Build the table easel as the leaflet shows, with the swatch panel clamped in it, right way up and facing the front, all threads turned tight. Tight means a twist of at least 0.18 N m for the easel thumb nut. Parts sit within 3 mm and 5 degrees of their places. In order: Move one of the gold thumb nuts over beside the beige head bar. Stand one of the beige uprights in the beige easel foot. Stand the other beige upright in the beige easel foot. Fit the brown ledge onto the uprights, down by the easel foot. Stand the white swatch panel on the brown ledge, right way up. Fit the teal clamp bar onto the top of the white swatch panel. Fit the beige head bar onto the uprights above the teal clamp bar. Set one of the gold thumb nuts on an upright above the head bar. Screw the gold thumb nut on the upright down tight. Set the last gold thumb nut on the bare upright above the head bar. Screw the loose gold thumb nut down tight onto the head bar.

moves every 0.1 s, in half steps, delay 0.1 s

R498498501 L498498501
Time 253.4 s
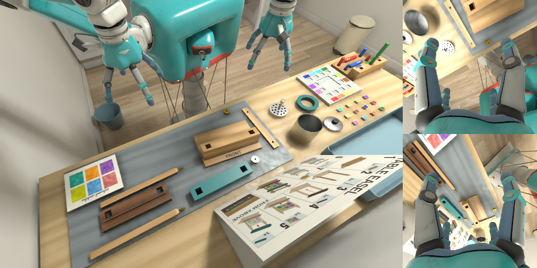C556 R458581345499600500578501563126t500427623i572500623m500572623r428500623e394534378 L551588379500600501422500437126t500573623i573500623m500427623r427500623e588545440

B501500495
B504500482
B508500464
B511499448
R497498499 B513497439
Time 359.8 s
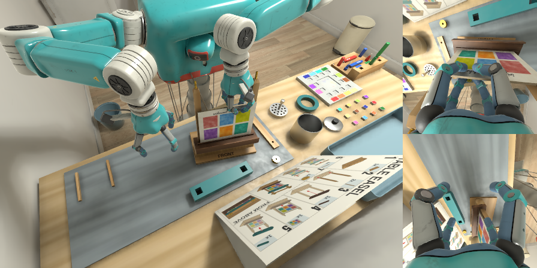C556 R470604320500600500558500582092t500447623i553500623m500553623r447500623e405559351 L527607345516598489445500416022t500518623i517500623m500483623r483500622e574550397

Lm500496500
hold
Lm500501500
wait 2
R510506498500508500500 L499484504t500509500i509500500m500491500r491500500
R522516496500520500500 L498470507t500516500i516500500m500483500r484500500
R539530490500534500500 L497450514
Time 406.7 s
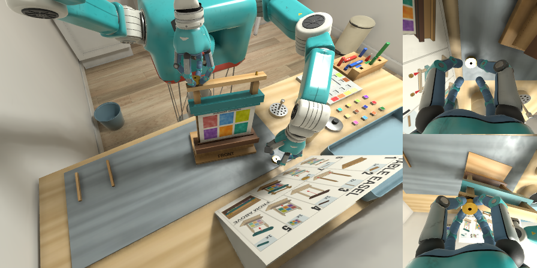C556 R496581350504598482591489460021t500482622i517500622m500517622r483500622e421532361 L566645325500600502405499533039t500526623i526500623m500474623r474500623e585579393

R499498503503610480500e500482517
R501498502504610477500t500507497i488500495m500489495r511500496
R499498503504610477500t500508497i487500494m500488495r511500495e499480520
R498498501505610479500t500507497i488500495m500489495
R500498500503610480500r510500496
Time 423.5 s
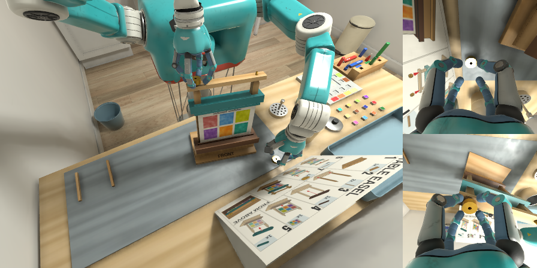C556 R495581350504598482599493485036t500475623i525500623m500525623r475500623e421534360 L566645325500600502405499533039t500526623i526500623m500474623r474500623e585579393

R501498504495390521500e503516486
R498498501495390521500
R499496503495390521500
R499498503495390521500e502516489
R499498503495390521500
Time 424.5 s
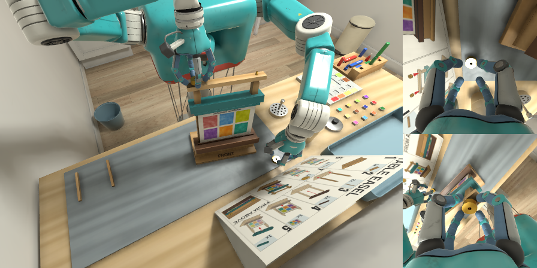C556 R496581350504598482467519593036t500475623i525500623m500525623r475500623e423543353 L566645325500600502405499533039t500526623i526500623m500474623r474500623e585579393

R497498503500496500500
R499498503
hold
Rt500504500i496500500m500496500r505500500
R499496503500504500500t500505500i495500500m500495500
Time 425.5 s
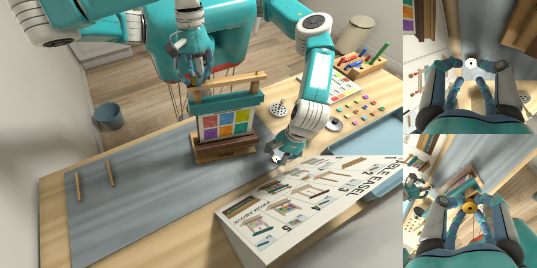C556 R496581350504598481469519593025t500481623i519500623m500519622r481500623e423543353 L566645325500600502405499533039t500526623i526500623m500474623r474500623e585579393

R500496500505606479500i487500494m500487494
R499496503503610480500
R499496503503610480500i486500494e497480514
R501496502505610479500
R501496502504610477500
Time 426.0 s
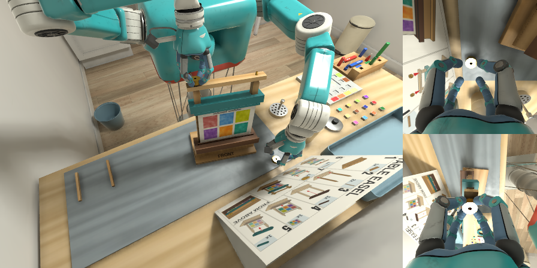C556 R496581350504598481560513579022t500482622i518500622m500517622r483500622e422538356 L566645325500600502405499533039t500526623i526500623m500474623r474500623e585579393

R498496501503610480500e497482514
R499498503503610480500
R501496502505610479500e497480516
R498496501504610477500
R498498501503610480500
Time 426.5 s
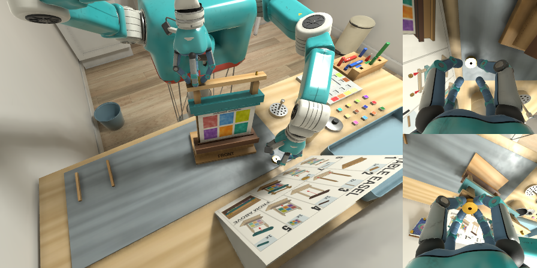C556 R496581350504598482599494490022t500482622i518500622m500517622r483500622e422534360 L566645325500600502405499533039t500526623i526500623m500474623r474500623e585579393

R499498503505610479500e500480517
R501496502505610479500
R501496502503610478500
R501498502503610478500e500480517
R499498503505610479500
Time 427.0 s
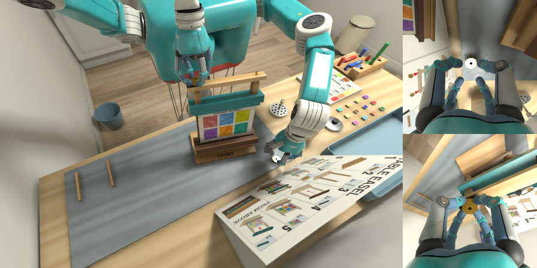C556 R496581350504598481540481410022t500482622i518500622m500517622r483500622e422529364 L566645325500600502405499533039t500526623i526500623m500474623r474500623e585579393

R499496503505610479500
R498496501503610480500e502478523
R498496501503610478500
R499496503503610478500
R499496503505610479500e506478523
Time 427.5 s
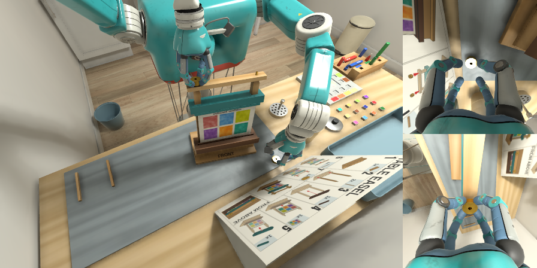C556 R496581350504598481441487420022t500482622i518500622m500517622r483500622e422523369 L566645325500600502405499533039t500526623i526500623m500474623r474500623e585579393

R501496502505610479500
R501496502503602480500e508476527
R499496503502564487500
hold
Ri487499493m500488495r513499494
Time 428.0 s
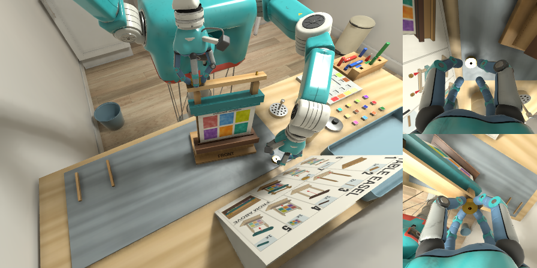C556 R496581350504598482400504496022t500482622i518500622m500517622r483500622e424518375 L566645325500600502405499533039t500526623i526500623m500474623r474500623e585579393

R499496503500500500500
Rt500507496i490499495m500491496r510499495
R499496503500498500500t500502499i496500499m500497499r504500499
R499496503498494501500t500499500i501500500m500501500r499500500
R499494503499486503500t500498500i502500500m500502500r498500500
R499494504499472504500t500497500i503500500m500503500r497500500
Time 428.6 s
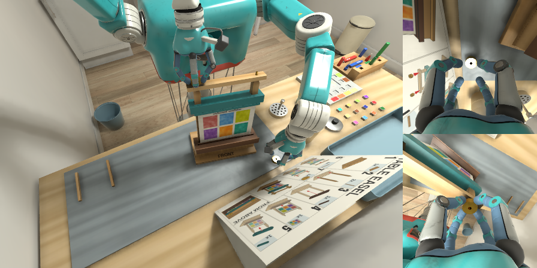C556 R496581350504598482400504496023t500481623i519500623m500518622r482500622e424518375 L566645325500600502405499533039t500526623i526500623m500474623r474500623e585579393

R501496502498440511500t500496500i504500500m500504500r497500500
R499496503496408518500t500497500
R499498503495394521500r498500500e495518481
R499498503495390521500t500499500i502500500m500502500r498500500
R501496502495388521500t500499500r498500500
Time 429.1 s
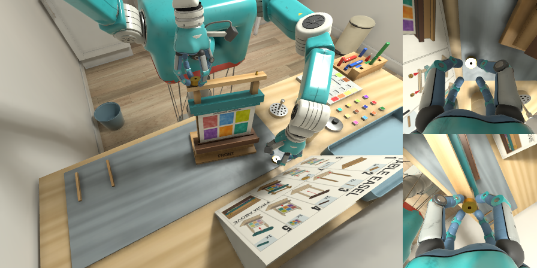C556 R496581350504598481422492437033t500476623i523500623m500523623r478500623e422522371 L566645325500600502405499533039t500526623i526500623m500474623r474500623e585579393

R499498503496390523500m500502500r498500500e497520480
R498498501496390523500t500499500i501500500
R499498503495390521500
R499498503497390520500e498518482
R501498502497390520500r499500500
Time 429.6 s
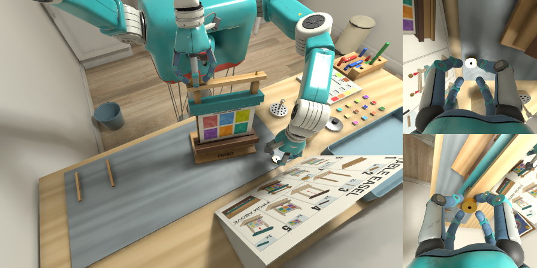C556 R496581350504598481516481403036t500475623i525500623m500525623r476500623e421527365 L566645325500600502405499533039t500526623i526500623m500474623r474500623e585579393

R501496502495390521500
R499498503495390521500e501518485
R499498503495390521500
R499498503495388521500
R501498502496388523500e503518486
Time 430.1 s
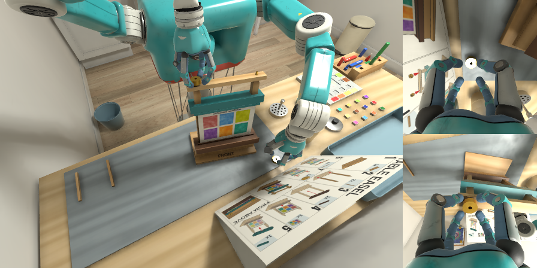C556 R496581350505598481594489466036t500475623i525500623m500525623r475500623e421532361 L566645325500600502405499533039t500526623i526500623m500474623r474500623e585579393

R501498502496390523500
R501496504495390521500
R499496503495390521500e500516487
R498498501495390521500
R499498503497390520500
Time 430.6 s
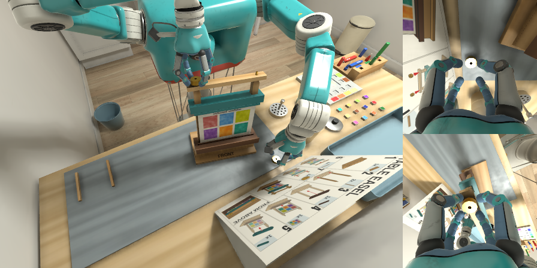C556 R496580350504598481577509563036t500475623i525500623m500525623r475500623e422537357 L566645325500600502405499533039t500526623i526500623m500474623r474500623e585579393

R499498503497388520500e502518489
R499498503495388521500
R501498504495390521500
R501498502495390521500e505516490
R498498501495390521500
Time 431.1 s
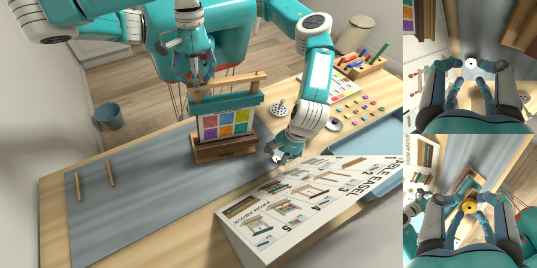C556 R496581350504598482482519597036t500475623i525500623m500525623r475500623e423543353 L566645325500600502405499533039t500526623i526500623m500474623r474500623e585579393

R497496503495390521500
R499496503497388520500e505518490
R501498502496396518500
R501498502496436512500
R499498503498476505500
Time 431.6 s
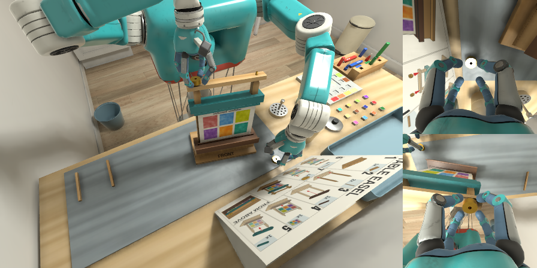C556 R496580350504598482407511534036t500475623i525500623m500525623r475500623e424547351 L566645325500600502405499533039t500526623i526500623m500474623r474500623e585579393

hold
hold
R499498503502504499500t500503500i497500500m500497500r503500500
R499498503501506497500t500510500i490500500m500490500r511500500
R501496502501514497500t500506498i491500497m500491497r509500497
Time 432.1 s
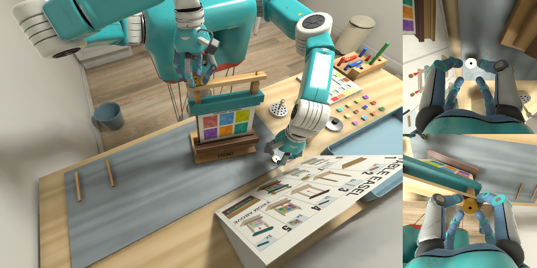C556 R496581350504598482403509525036t500476623i525500623m500525623r475500623e425548350 L566645325500600502405499533039t500526623i526500623m500474623r474500623e585579393

R501496502501528496500t500501500i498500500m500499500r502500500
R499498503502562489500t500501500i499500500m500499500r503500500e495486508
R499496503502596482500t500511496i485500493m500485494r515500494
R498498501503614480500t500521489i471500483m500472483r528500483
R500498500504616477500i471500482e493482511
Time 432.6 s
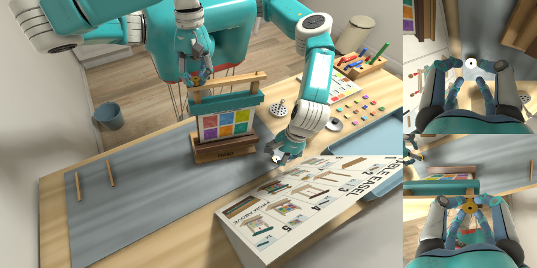C556 R496581350504598481425515565024t500481623i519500623m500519622r482500623e424545352 L566645325500600502405499533039t500526623i526500623m500474623r474500623e585579393

R500498500504616477500t500517491i475500485m500476486r523500486
R499498503504616477500
R499498503505616479500e496480512
R500498500505616479500
R501498502504616477500
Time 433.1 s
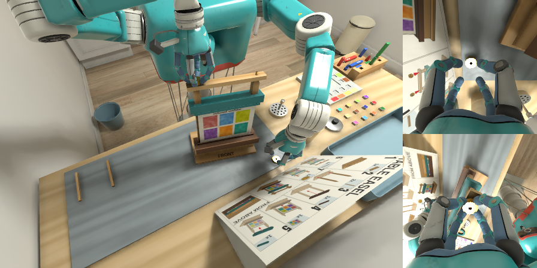C556 R496581350504598481525517595020t500483622i518500622m500517622r484500622e422541355 L566645325500600502405499533039t500526623i526500623m500474623r474500623e585579393

R499498503504616477500e497482514
R499498503505616479500
R501498502505616479500e497480516
R500498500504616477500
R498498501504616477500t500518490i473500484m500475485r524500485
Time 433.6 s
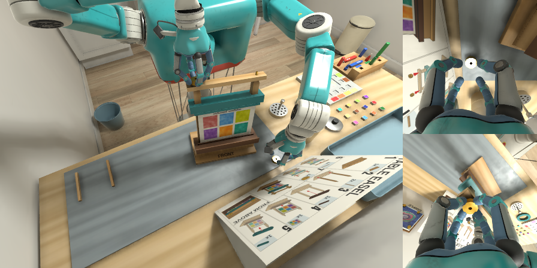C556 R496581350504598481598500522020t500483622i518500622m500517622r484500622e422535358 L566645325500600502405499533039t500526623i526500623m500474623r474500623e585579393

R499498503504616477500e497478516
R499498503504616477500
R501498502504616477500t500519489i472500482m501474483r526500483
R500498500505610479500e502482518
R500498500502570487500
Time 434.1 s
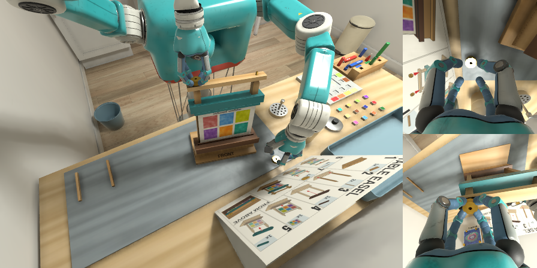C556 R496581350504598481563483424020t500483622i518500622m500517622r484500622e421530362 L566645325500600502405499533039t500526623i526500623m500474623r474500623e585579393

Rt500518490i474500484m501475486r524500485
Rt500519489i472500482m501474484r526500483
Rt500521487i469500479m501471481r529500480
R501498502501508497500t500519488i471500481m501473482r527500482
R501498502503548490500t500519489i472500482m501474484r526500484
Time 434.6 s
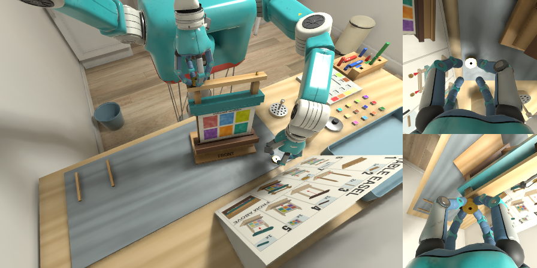C556 R496581350504598481536481409020t500483622i517500622m500517622r484500622e422528364 L566645325500600502405499533039t500526623i526500623m500474623r474500623e585579393

R500496500504590482500t500517490i474500484m501475485r524500485
R501496502503610480500t500520488i471500480m501472482r527500482e503478520
R499498503504614477500t500522486i468500477m501469479r530500479
R501498502504616477500t500523485i467500475m501468477r531500477e504476524
R500496500503608480500m501468477
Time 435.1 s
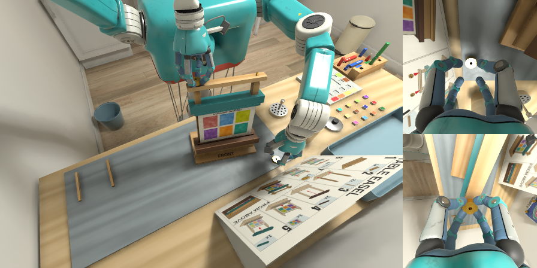C556 R496581350504598481460485410020t500484622i517500622m500517622r484500622e422525368 L566645325500600502405499533039t500526623i526500623m500474623r474500623e585579393

R501496502502568487500i467500476m501468477
hold
R499496503501506497500
hold
R499496504500502500500t500517490i474500484m501475484r525500484
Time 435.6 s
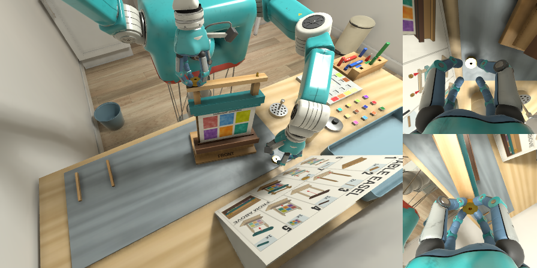C556 R496581349504598481420492441019t500484621i517500622m500517622r484500622e422522371 L566645325500600502405499533039t500526623i526500623m500474623r474500623e585579393

Rt500506497i490500496m500490496r509500496
R501496504500500500500t500499500i501500500m500501500r499500500
R501494502500496500500t500498500i502500500m500502500r498500500
R499494503499492503500t500497500i503500500m500503500r498500500
R499494503499486503500t500496500i504500500m500503500r497500500
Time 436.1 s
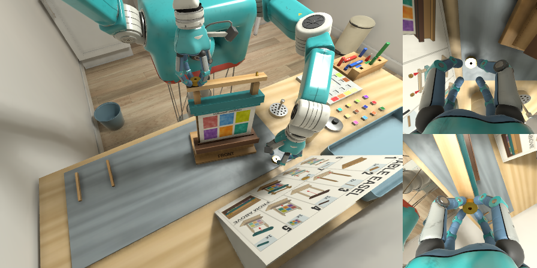C556 R496581350504598482421492439024t500482622i519500622m500520622r481500622e422522370 L566645325500600502405499533039t500526623i526500623m500474623r474500623e585579393

R499496503499482503500t500493500i507500500m500506500r493500500
R499496503499488503500t500494501r492500500
Rt500495501i505500501m500505501r495500501
hold
hold
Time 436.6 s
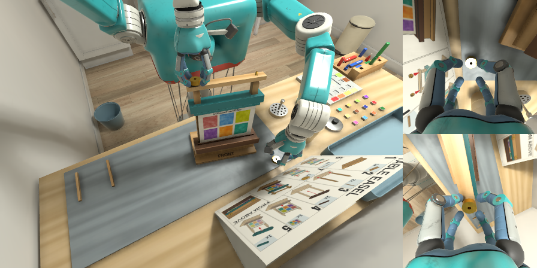C556 R496580350504598481428490432038t500474623i526500623m500526623r473500623e422523370 L566645325500600502405499533039t500526623i526500623m500474623r474500623e585579393

R498498501i501500500 L499504503
L499514504497500499500
L499526504
L499530504
L499530504
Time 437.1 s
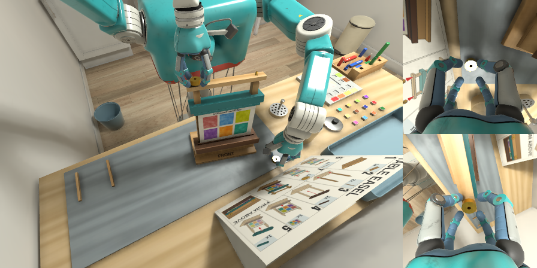C556 R496580350504598481428490432040t500473623i527500623m500527623r473500623e422523370 L566650325501600501405500533039t500526623i526500623m500474623r474500623e586580393

L499524503
L501518502
L501510502
hold
L498498501
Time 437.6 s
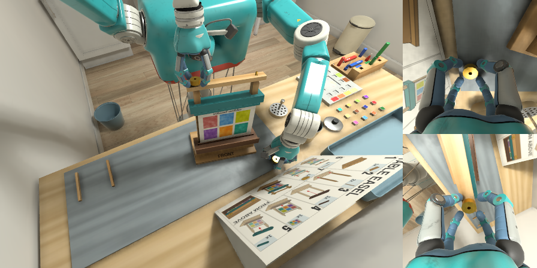C556 R496580350504598481428490432040t500473623i527500623m500527623r473500623e422523370 L566655325500600501405500533039t500526623i526500623m500474623r474500623e586584393

hold
hold
R499488504 Lt500495500i496500500m500504500r505500500
R498476507 Lt500494500i495500500m500505500
R496458508 Lt500494500m500505500r506500500
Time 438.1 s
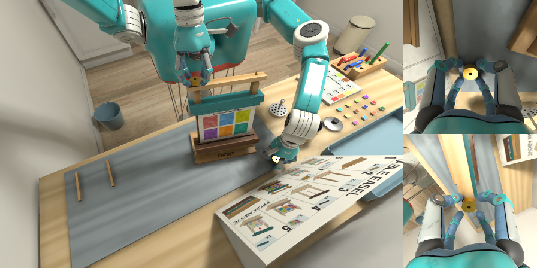C556 R496579350504598481428490432040t500473623i527500623m500527623r473500623e422522370 L566655325501600501405500533035t500524623i525500623m500475623r476500623e586584393

R489450506502498499500 Lt500495500i495500500m500505500r506500500
R461472491507492502500e467504503 Li495500500m500505500
R430502472512486504500e445522495 Lt500496498i495500498m500505498r505500498
R414526461515484505500e436536487 Lt500491496i489500495m500512495r512500494
R412536457515482505500 Lt500490495i487500494m500513494r514500493
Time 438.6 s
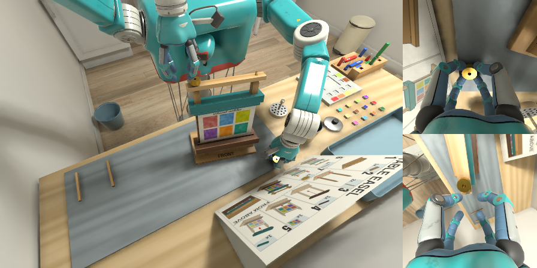C556 R485574347504599488433493426040t500473623i527500623m500527623r473500623e415523371 L566655325501600501405500533023t500518623i519500623m500481623r482500623e586584393

R413538459513482506500 Lt500491496i489500495m500512495r512500494
R417536464513482506500
R435528473510486505500
R459516481506492504500
R479506490503496501500
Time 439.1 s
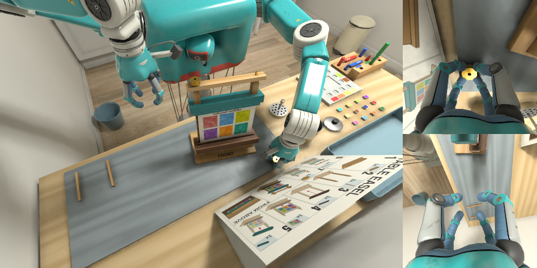C556 R465584337500600499445500416040t500473623i527500623m500527623r473500623e400534368 L566655325501600501405500533021t500517623i518500622m500482622r483500622e586584393

hold
hold
hold
Lt500491496i488500495m500513494r512500494
Lr513500494
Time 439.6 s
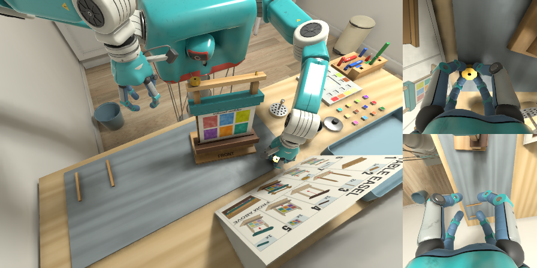C556 R464584336500600500446500416040t500473623i527500623m500527623r473500623e399536368 L566655325501600501405500533021t500517623i518500622m500482622r483500622e586584393

hold
hold
L499486503
L499470503
L498442505498498501500
L495418508498494501500
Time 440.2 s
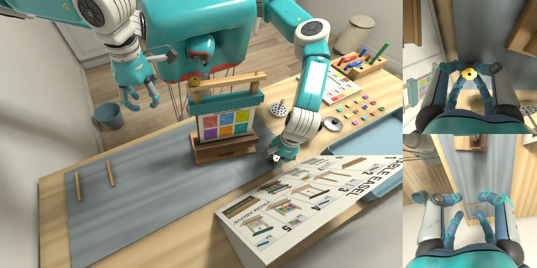C556 R464584336500600500446500416040t500473623i527500623m500527623r473500623e399536368 L566653325501600501405500533021t500517623i518500622m500482622r483500622e586582393

L490400514498486501500
L484390521499480503500
L484384525497478503500
L482384526496478501500
L482386526496476501500r512500495
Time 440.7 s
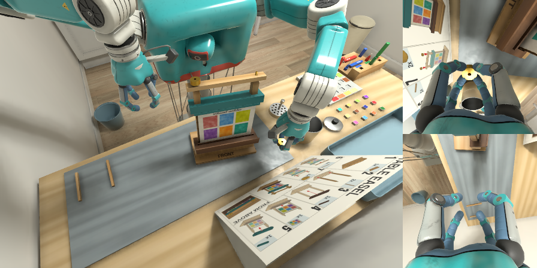C556 R464584336500600500446500416040t500473623i527500623m500527623r473500623e399536368 L563627329499600498402499520021t500517623i518500622m500482622r483500622e592566397

L480386526496474501500
L478386527496472501500
L477388530497472503500e490436525
L474390533497468503500
L471392538496464501500t500492496i490500495m500512494
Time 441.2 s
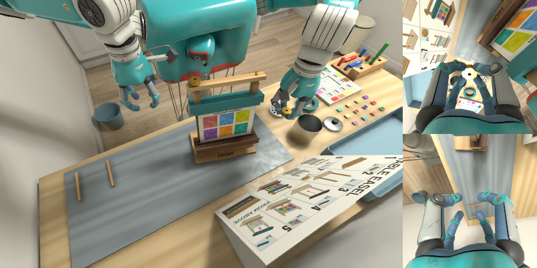C556 R464584336500600500446500416040t500473623i527500623m500527623r473500623e399536368 L557597336498600494400498495021t500517623i518500622m500482622r483500623e592548403

L468394541494458502500
L465398545493454505500
L460412549493450505500
L459432551493448505500
L459464551492446503500t500491496i489500495
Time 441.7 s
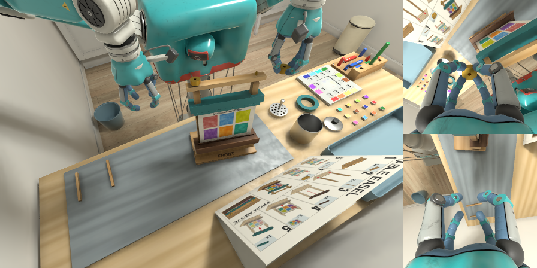C556 R464584336500600500446500416040t500473623i527500623m500527623r473500623e399536368 L548570346499599488410494456021t500517623i518500622m500482622r483500623e588533412

L461496550493446505500e498464535
L465526545493450505500
L469544537495458504500
L482542519496474501500
L493528505
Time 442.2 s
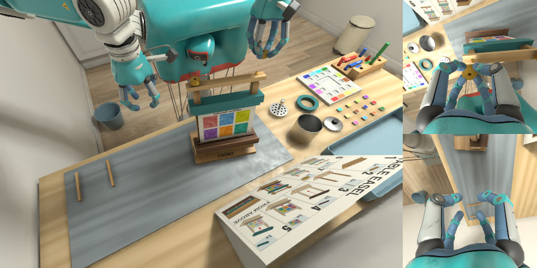C556 R464584336500600500446500416040t500473623i527500623m500527623r473500623e399536368 L538571358503598482439488421021t500517623i518500622m500482622r483500623e587525419

L500514500
hold
hold
hold
L498500501
L499506496
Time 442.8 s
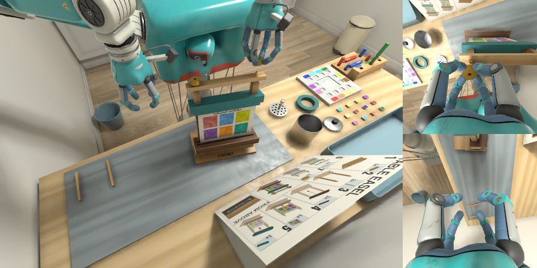C556 R464584336500600500446500416040t500473623i527500623m500527623r473500623e399536368 L538575359504598482443487419021t500517623i518500622m500482622r483500623e588525419

L497512492
L497516491
L498516494
L499512498498500501500
L500506500
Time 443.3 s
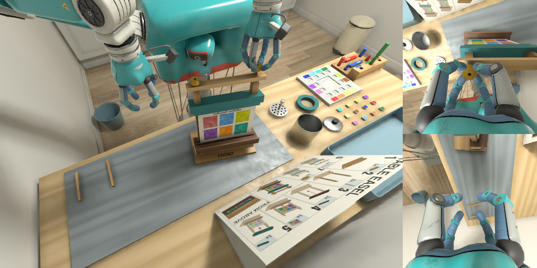C556 R464584336500600500446500416040t500473623i527500623m500527623r473500623e399536368 L537579357504598482443487419021t500517623i518500622m500482622r483500623e587527417

L500502500
hold
hold
hold
L501498502500502500500
